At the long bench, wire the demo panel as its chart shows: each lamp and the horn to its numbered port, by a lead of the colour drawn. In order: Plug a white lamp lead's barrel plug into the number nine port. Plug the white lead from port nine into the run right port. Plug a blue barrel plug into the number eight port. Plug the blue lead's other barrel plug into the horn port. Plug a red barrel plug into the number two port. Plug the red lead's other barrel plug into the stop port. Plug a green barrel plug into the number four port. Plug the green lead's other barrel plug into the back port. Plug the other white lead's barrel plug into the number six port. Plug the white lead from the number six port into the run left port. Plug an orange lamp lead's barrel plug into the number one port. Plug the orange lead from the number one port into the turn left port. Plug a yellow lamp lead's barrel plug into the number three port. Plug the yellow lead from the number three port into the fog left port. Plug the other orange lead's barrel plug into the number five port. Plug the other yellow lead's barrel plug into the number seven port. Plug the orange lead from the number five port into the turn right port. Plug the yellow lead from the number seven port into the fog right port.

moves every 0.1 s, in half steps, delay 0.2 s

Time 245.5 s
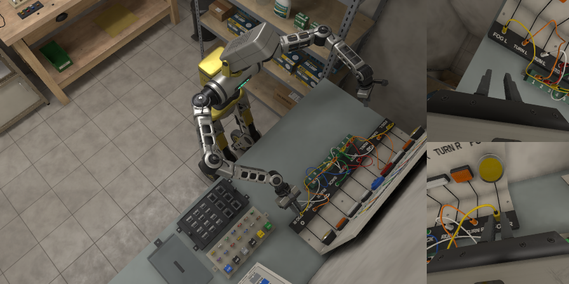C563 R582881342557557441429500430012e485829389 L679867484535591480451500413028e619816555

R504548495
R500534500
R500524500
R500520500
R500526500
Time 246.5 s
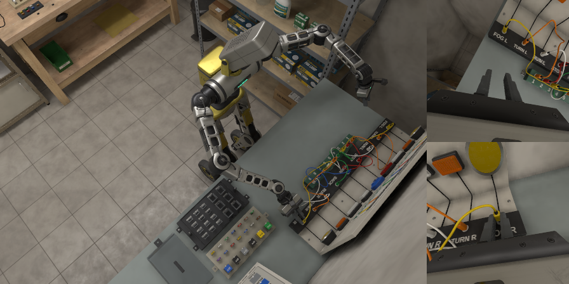C563 R585893339560551438428500430012e488839391 L679867485536591480451500413028e619816555

hold
R500550500
R500536500510498510500
R500518500511498511500e512474499
R498498501
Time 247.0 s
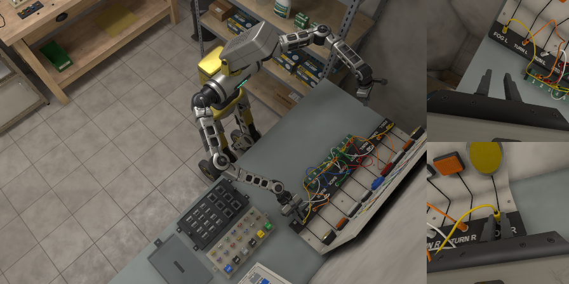C563 R585893339560552439429500430012e488839391 L679867485536591480451500413028e619816555

R498490501
R498484501
R499488498501500502500
hold
hold
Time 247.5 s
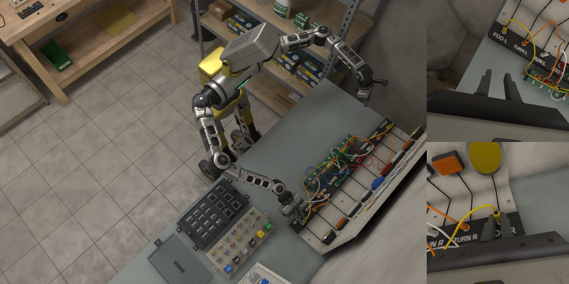C563 R585891339558557442429500429012e488834390 L679867484535591480451500413028e619816555

hold
hold
R500506500499500498500
R500512500498500497500
R500516500
R500520500
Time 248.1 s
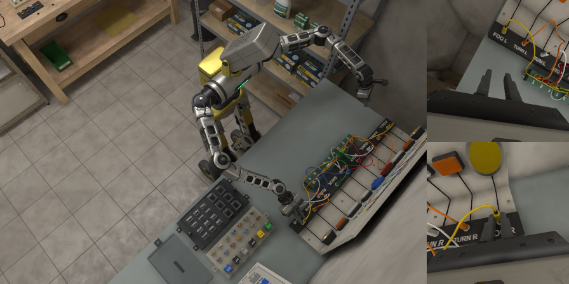C563 R585891339558556441429500429012e488835390 L679867484535591480451500413028e619816555

R500526500
R500536500
R500542500
R500548500
R498540501
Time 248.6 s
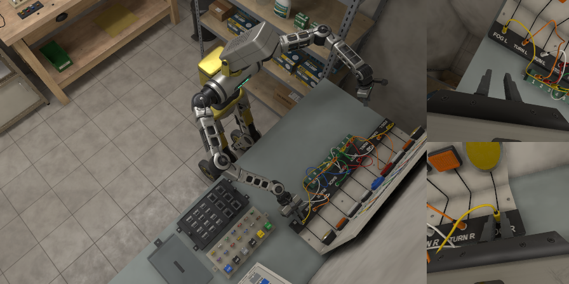C563 R585895339559554440429500430012e489838391 L679867485536591480451500413028e619816555

hold
hold
R500542500
hold
hold
R498518501
